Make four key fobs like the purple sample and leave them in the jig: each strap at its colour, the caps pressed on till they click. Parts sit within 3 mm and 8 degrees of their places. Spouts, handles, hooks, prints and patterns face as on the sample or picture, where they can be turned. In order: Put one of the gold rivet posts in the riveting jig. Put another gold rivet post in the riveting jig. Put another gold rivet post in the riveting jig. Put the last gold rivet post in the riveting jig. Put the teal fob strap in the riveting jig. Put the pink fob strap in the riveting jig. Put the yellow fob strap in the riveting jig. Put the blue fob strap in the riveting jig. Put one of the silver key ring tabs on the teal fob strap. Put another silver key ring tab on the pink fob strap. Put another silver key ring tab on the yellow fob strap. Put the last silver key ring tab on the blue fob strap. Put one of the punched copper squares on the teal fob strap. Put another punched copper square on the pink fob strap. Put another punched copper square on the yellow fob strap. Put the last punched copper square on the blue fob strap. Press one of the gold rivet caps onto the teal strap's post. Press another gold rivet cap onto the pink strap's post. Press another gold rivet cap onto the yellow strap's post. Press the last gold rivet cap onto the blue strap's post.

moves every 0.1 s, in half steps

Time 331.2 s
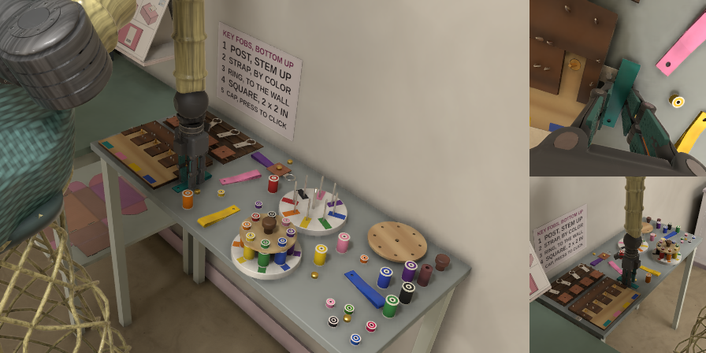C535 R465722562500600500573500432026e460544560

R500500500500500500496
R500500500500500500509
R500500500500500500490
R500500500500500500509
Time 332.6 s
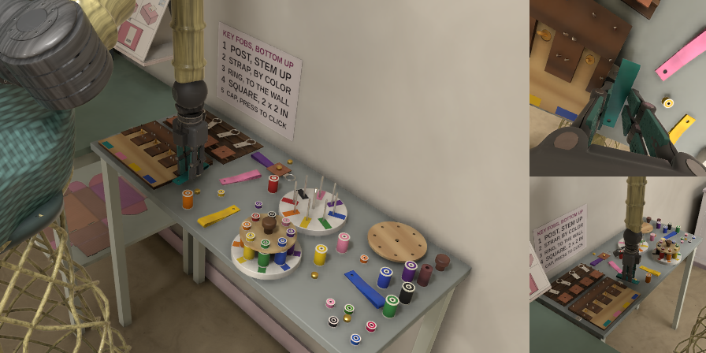C535 R464714564500600500586500448026e461537557

R469474532498430499500
R461478536500428500500e499482492
R453482540500426503500e510490493
R451488544499424502500e530498492
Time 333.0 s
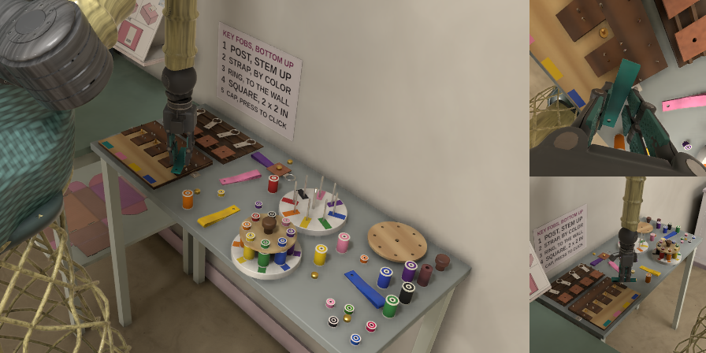C535 R456709571500600500600500500026e461533555

R453492545499424502500e569514486
R453496548502426501500e597530482
R450496548502426501500e585536485
R448496551502426501500e552540496
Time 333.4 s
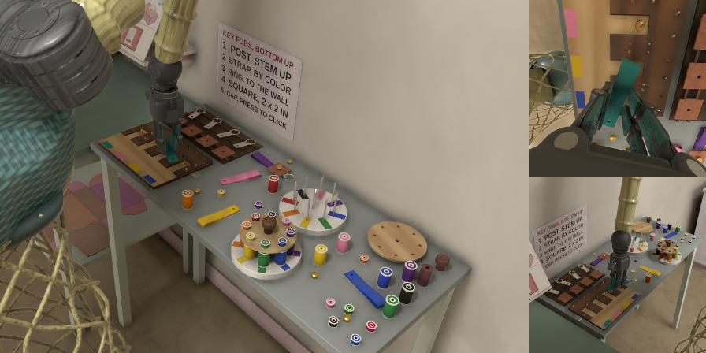C535 R445708582500600500584500554026e477538552

R442498552500424500500e529542504
R441500554500424500500e519546509
R445504552499426502500e512546511
R448502551500426503500
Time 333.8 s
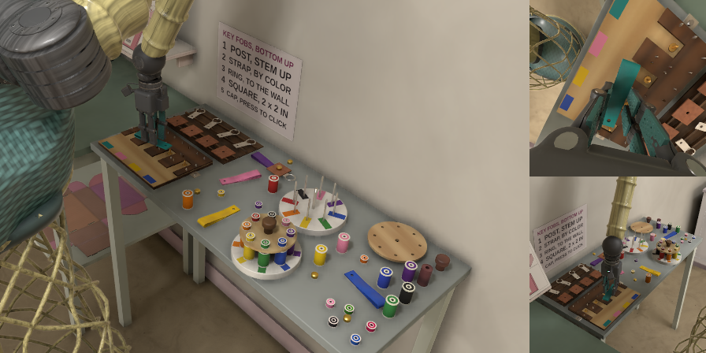C535 R433708593500600499543500590026e482548554

R448502548502424501500
R446504550502424501500
R446506550500424500500e491548516
R450508548500424500500e485546517
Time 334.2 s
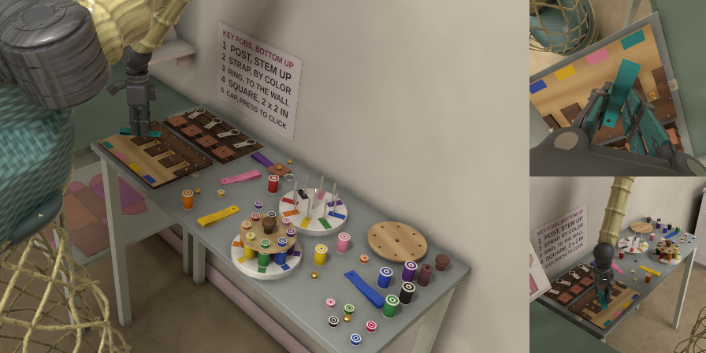C535 R422708604500600500488500599026e482558556

R454512543502426501500e484544515
R459514537502432501500e485542514
R470514528500444500500
R478516521500456500500
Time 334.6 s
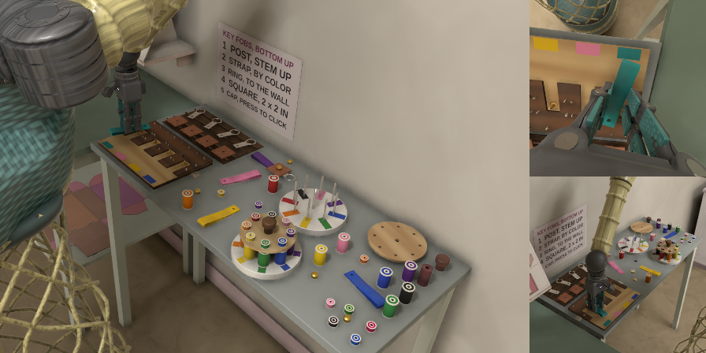C535 R414711612500600500442500581026e479568559

R489518509502472501500
R495514504502486501500
R500508500500494500500
hold
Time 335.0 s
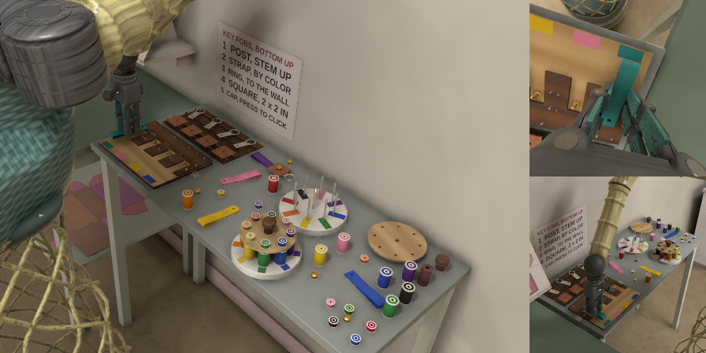C535 R412714614500600500431500572026e479572560

R498500499
hold
hold
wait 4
R500500500500498500500
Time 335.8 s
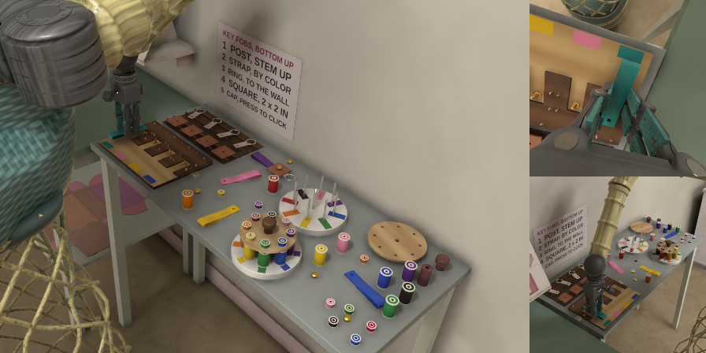C535 R412714614500600500431500572026e479572560

R499500502500494500500
R499504502500492500500
R500508500
R498510499
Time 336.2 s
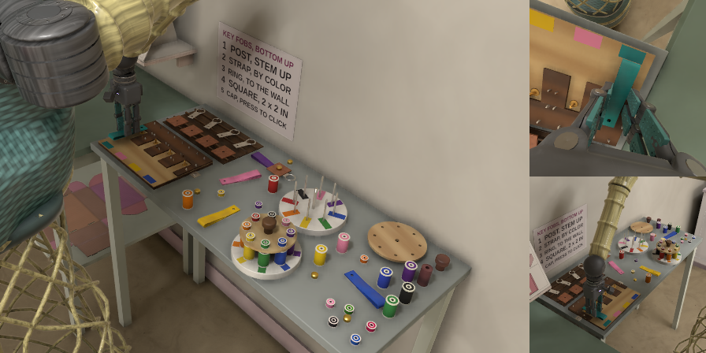C535 R412715614500600500428500570026e479573560

R500510500
R500510500
R500510500
R500510500
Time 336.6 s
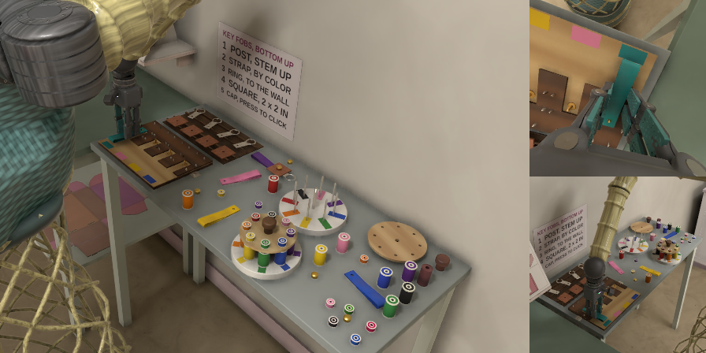C535 R412717614500600500428500570026e478575561

R500508500
R500506500
hold
hold
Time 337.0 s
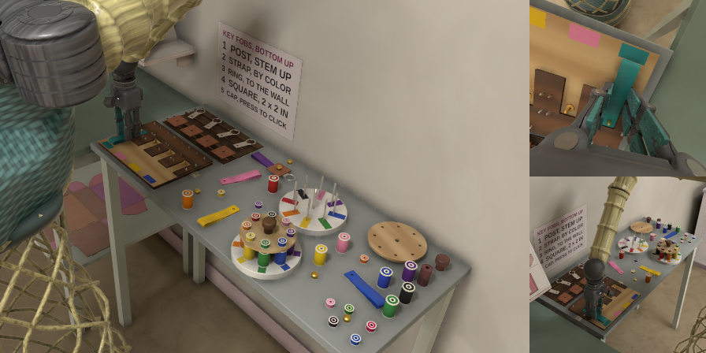C535 R412718614500600500428500570026e478576561

hold
R500498500500500500510
R500500500500500500508
R500500500
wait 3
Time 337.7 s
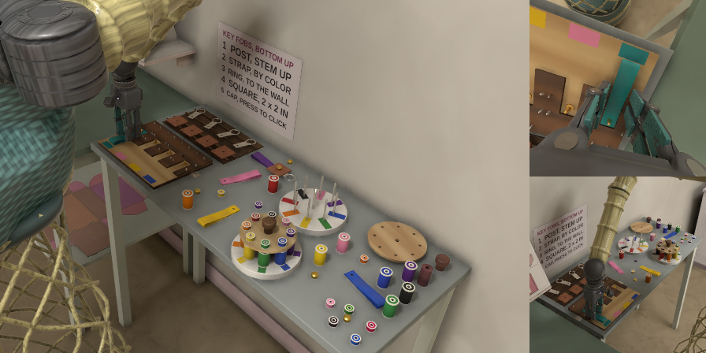C535 R412718614500600500428500570035e478576561

hold
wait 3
R500490500
R501480498500500500503
R515466493500502500500e510466493
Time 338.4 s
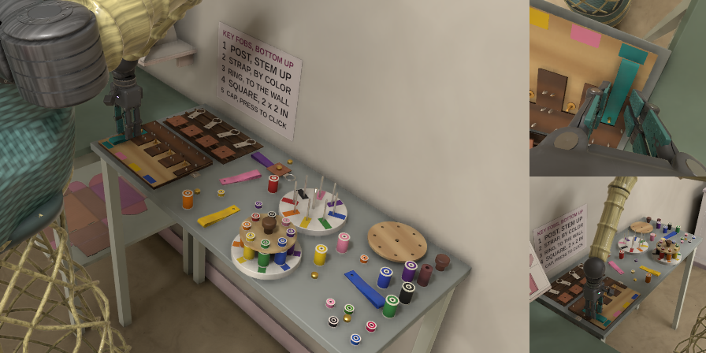C535 R412716614500600500428500570035e479574560

R531458485500506500505
R559460474500510500500
R585470461500512500500
R601480452500512500500
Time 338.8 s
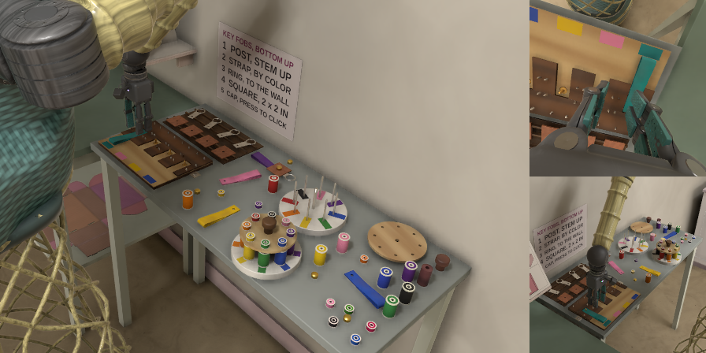C535 R424709608500600500433500574039e488564555

R607486452499512502500e574464452
R608490450499512502500
R609492448498512499500
R609498448498512499500
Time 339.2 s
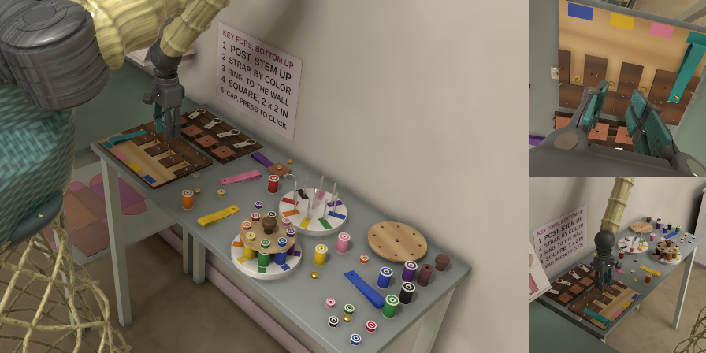C535 R447706598500600500440500580039e504557544

R610500451498512499500
R608502450498510499500e563484444
R606502449500510500500e560482442
R608502450500512500500
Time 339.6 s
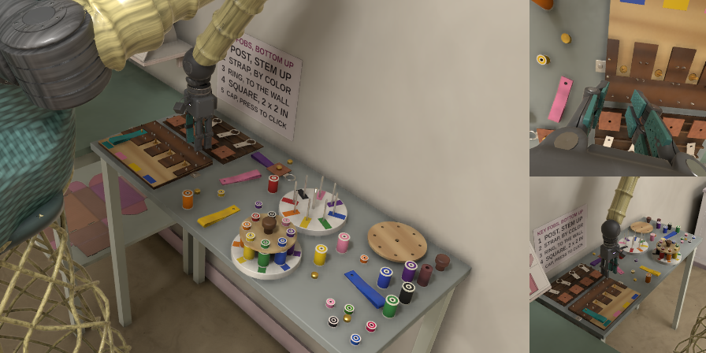C535 R470707587500600500446500584039e518554531

R610506451500512500500
R604510452498512499500
R595514455498512499500
R576518464498510499500
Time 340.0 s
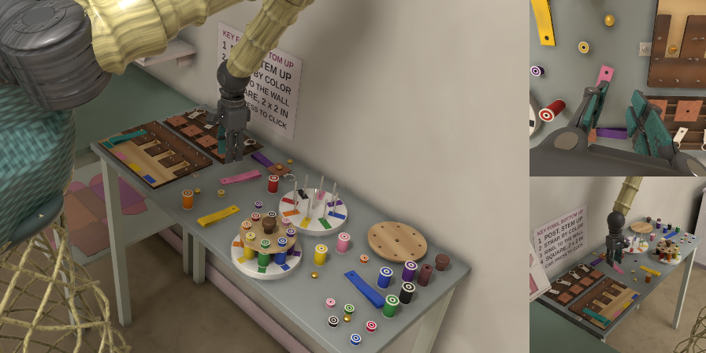C535 R493709577500600500454500589039e531554517

R556522474500508500500
R532524486
R514520495
R503510500
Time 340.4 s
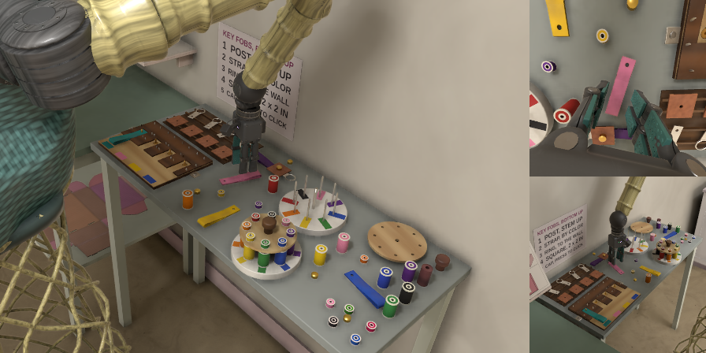C535 R501713573499600500457499590039e535557513

R497502500
hold
hold
hold
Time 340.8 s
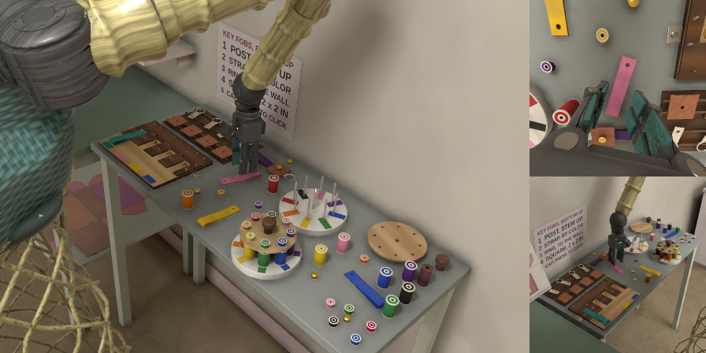C535 R501714573500600500457500590039e535557513

hold
hold
hold
R502508501
R502516504
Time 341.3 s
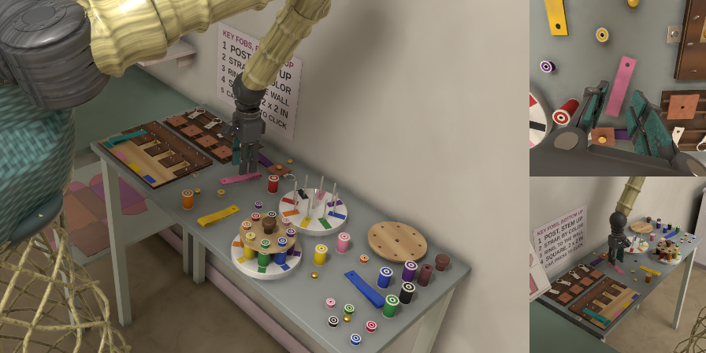C535 R501714573500600500457500590039e535558513

R502528504e494520515
R500532503
R500528500
R500518500
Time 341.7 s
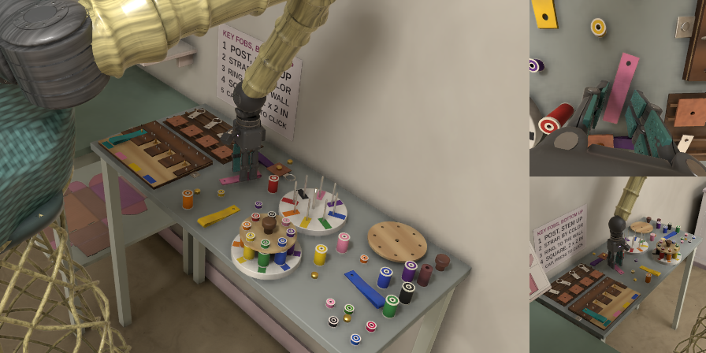C535 R502720574500600500457500590039e534562516

R500508500
hold
R498500499498500499486
hold
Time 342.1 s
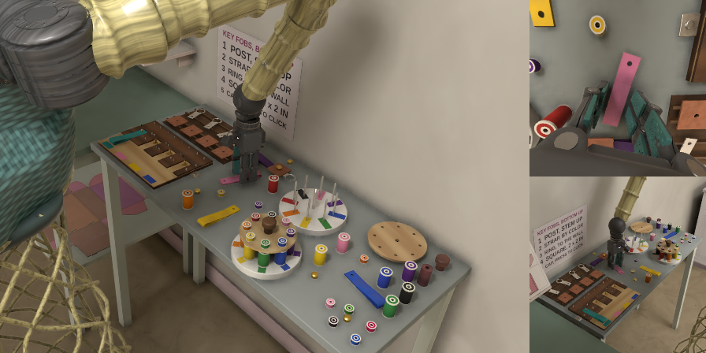C535 R502722574500600500457500590039e534563516

hold
hold
hold
hold
R500488500
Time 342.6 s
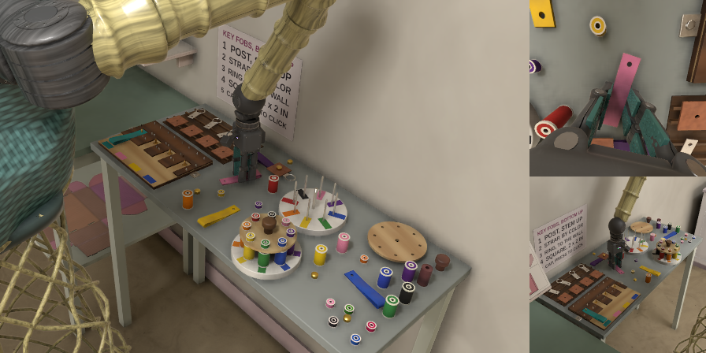C535 R501722574500600499457500590026e534563517

R499478502500502500500
R496468502500516500500
R488464503500530500500
R471462509501548498500
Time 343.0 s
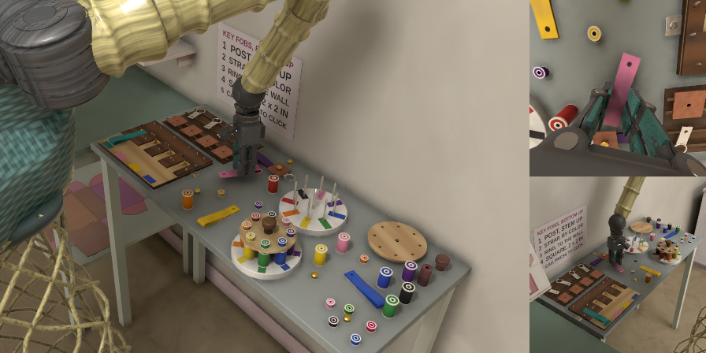C535 R501717574500600500465500594026e534558515

R455464514501562498500
R441472519500570500500e456464540
R434478523500574500500e448468548
R426484523500576500500
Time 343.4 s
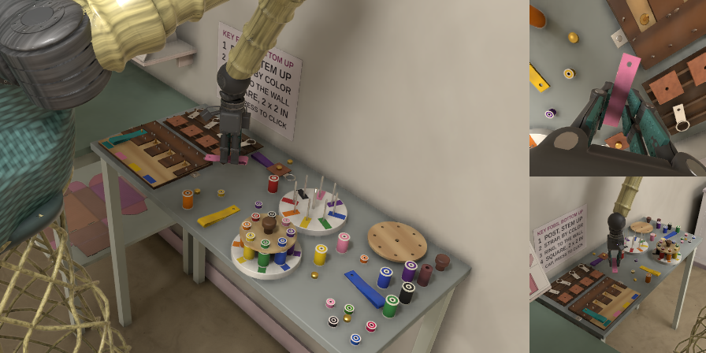C535 R489709578500600500517500599026e525551523

R422486525500578500500
R418490527500576500500
R414494526500576500500
R413496528500576500500e420484558
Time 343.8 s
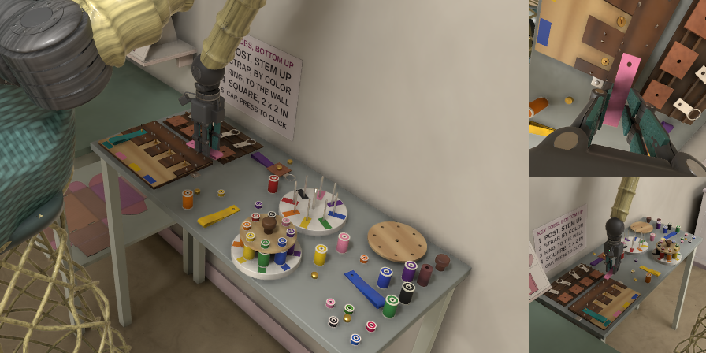C535 R472707583500600500568500574026e511547535

R413498528500576500500e409482560
R412498530500578500500e407484556
R413500528501576498500e405488552
R413500528501576498500e403490548
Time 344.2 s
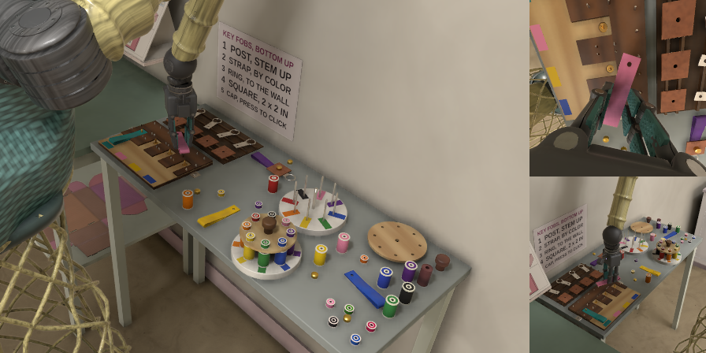C535 R453707589500600500597500525026e491544548

R414502526500576500500
R414504526502576501500e443514530
R418508524500576500500e486538519
R428512521500574500500e498544516
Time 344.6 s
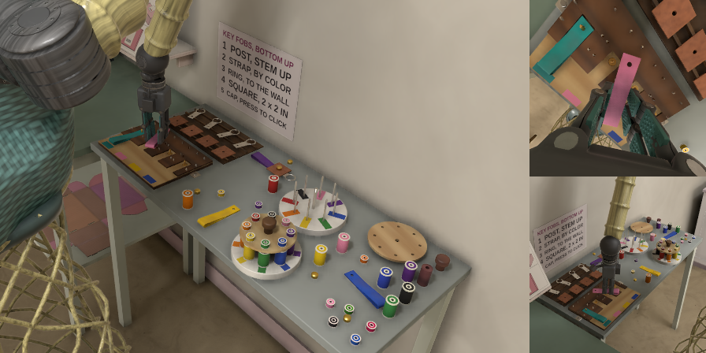C535 R434708595500600500595499470026e479547555

R436514520502568501500e499546514
R448516517502558501500e510550510
R463520510500546500500e507540507
R482518504500528500500e497526508
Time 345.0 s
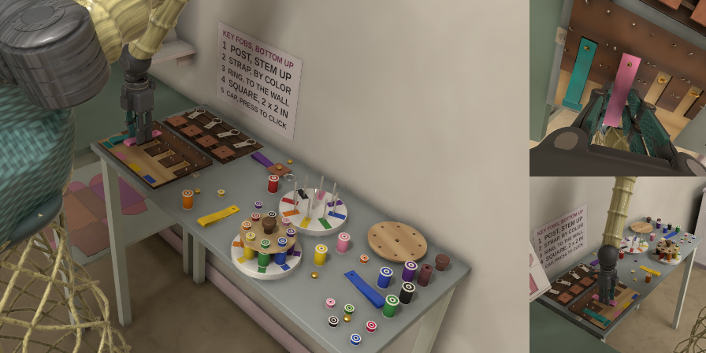C535 R423712598500600500574500432026e479556557

R494516501500514500500e494512505
R499510502e495506504
Re496502502
hold
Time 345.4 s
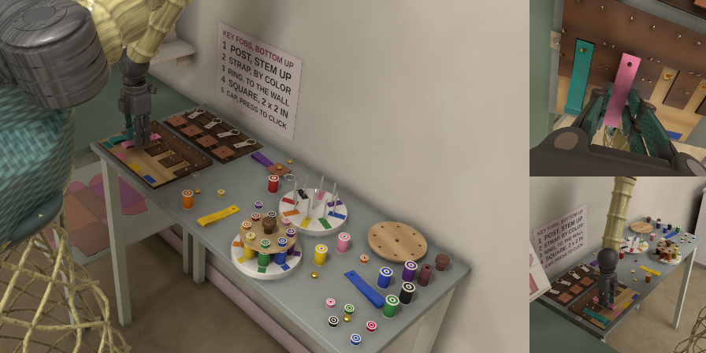C535 R422714599500600499569500428026e478558558

hold
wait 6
R500502500
R500504500
R500508497e504512501
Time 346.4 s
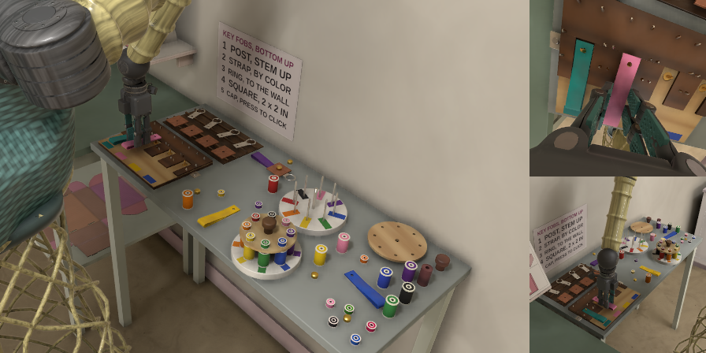C535 R422715599500600500569500428026e478558558

R500510497e514516498
R500510500e520522497
R500510500e520524497
R500510500e514520498
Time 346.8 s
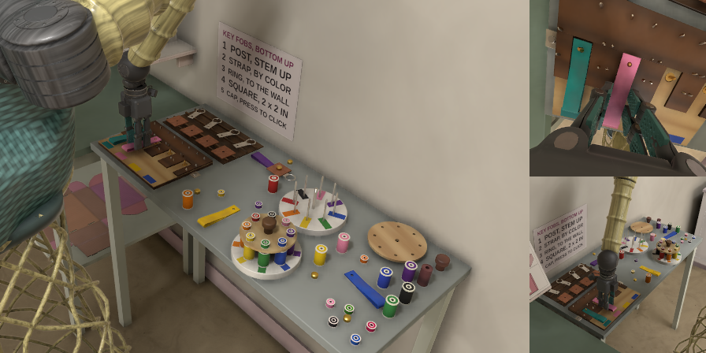C535 R422717599500600500569500428026e482563558

R498508499e508514499
R498508499e502510501
R498508499e499506502
Re496502502
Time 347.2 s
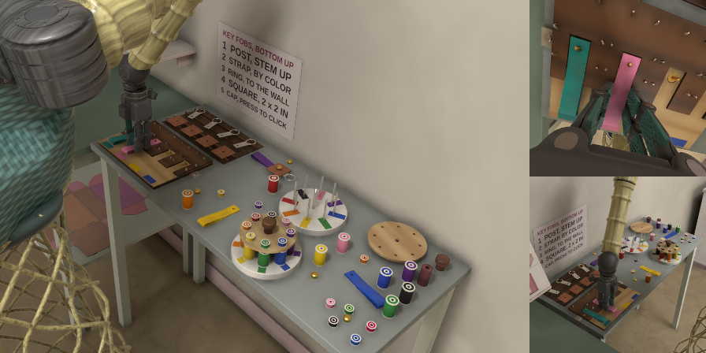C535 R422719598500600500569500428026e483565558

R500502500
hold
hold
hold
R500500500500502500507
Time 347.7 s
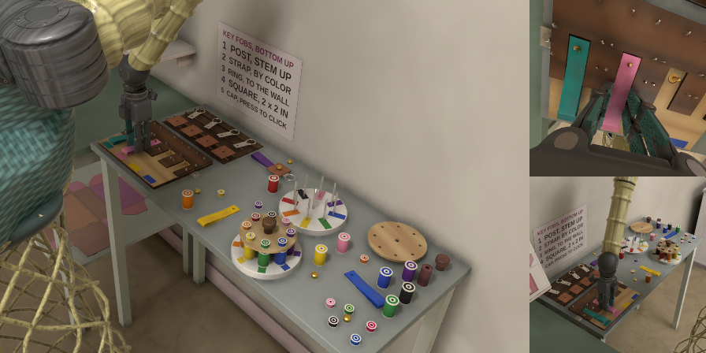C535 R422719599500600500569500428026e482565558

hold
hold
hold
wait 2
R500490500
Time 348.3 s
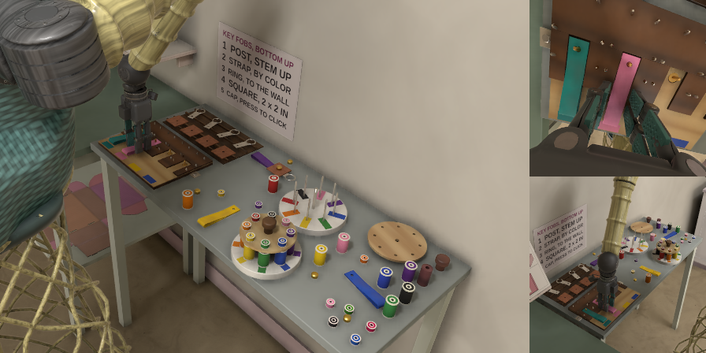C535 R422719598500600500569500427033e482565558

R501480498500500500503
R508466489
R520458475500500500503
R540458455
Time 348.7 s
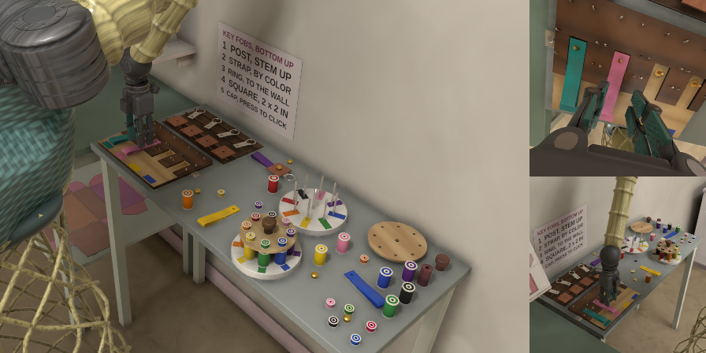C535 R425711595500600500569500427039e485559555

R558468434
R570478420
R577484415
R577490410
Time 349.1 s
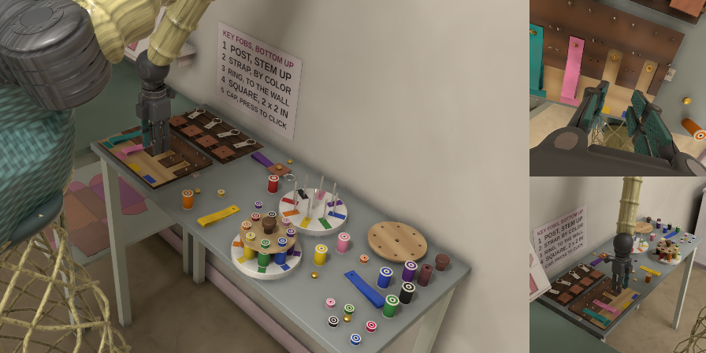C535 R441707578500600500569500427039e494548547

R577494410
R577496410
R577498410498502499500
R577500410
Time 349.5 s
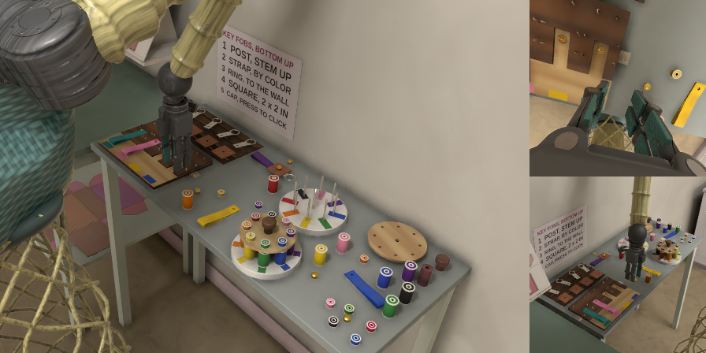C535 R457706558500600500568500427039e507542537

R577502410
R577504410
R576508412e571502430
R571510416e566506429
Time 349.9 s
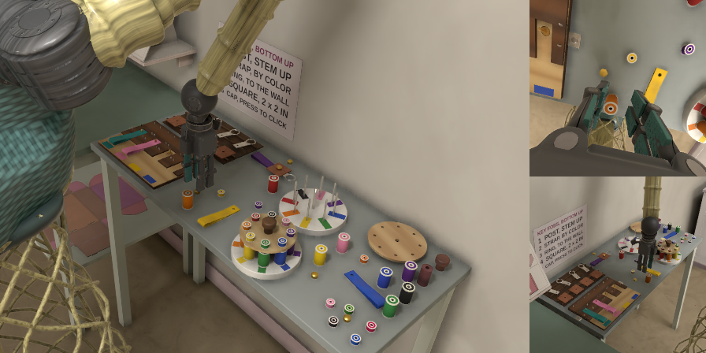C535 R474707539500600500568500427039e523542522

R566514422e562512431
R553520437e550518445
R539524454e538522461
R522522474e522522479
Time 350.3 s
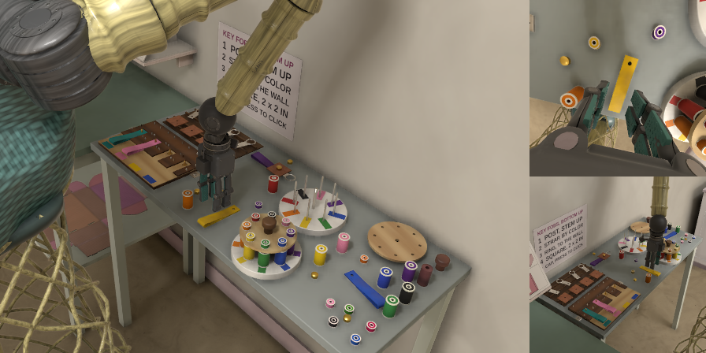C535 R484711528500600500568500427039e534546509

R509518491e511518495
R501512498e503512502
R499504502500502500500e500504503
hold
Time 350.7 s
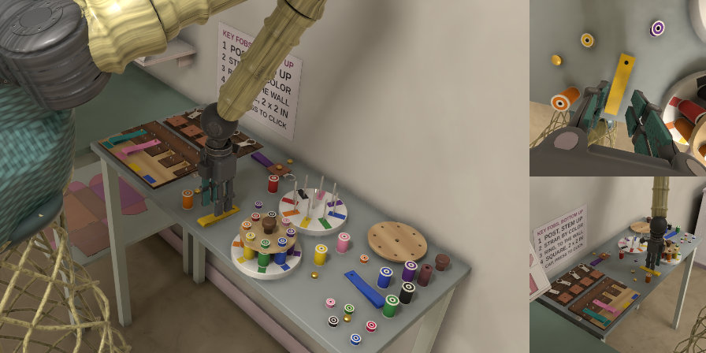C535 R485714527500600500567500426039e536549508

R500498500500500500500
hold
hold
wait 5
R498508503
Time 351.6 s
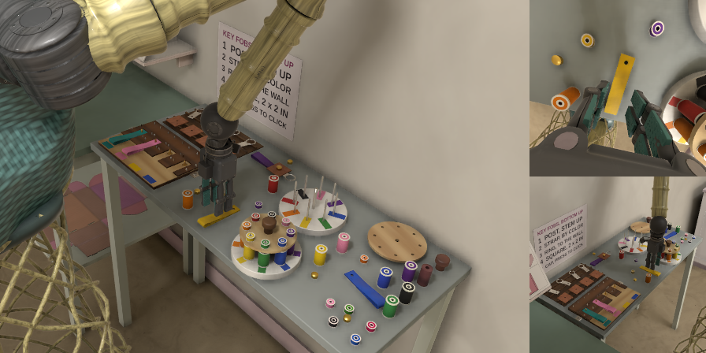C535 R485714527500600500568500426039e536548508

R498518503
R498528503
R497534500
R497528500
